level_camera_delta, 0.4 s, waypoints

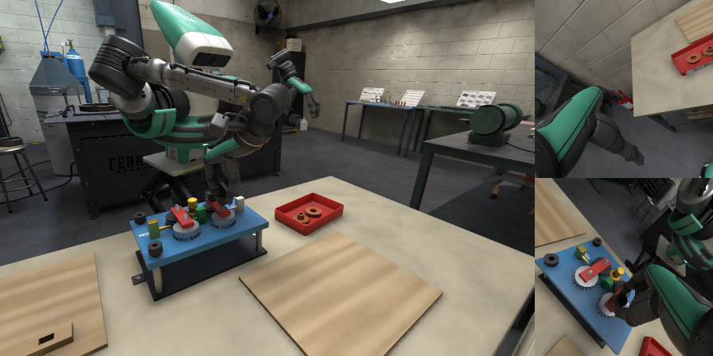R -86 234 488, 0 100 0, -81 0 59, 9, tips 15 30 124, 16 63 125, 6 45 62, -10 43 56, -22 42 51. L 130 131 1027, 1 100 0, -84 1 54, 96, tips 15 12 123, 21 -106 124, 4 -106 125, -13 -107 122, -28 -104 102. Base. Camera 383, 1 36 93, 100 -3 0

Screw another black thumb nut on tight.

R500505500500500500491t502520493i502482493m500500500r500499500l500500500 L500500500 B500500500
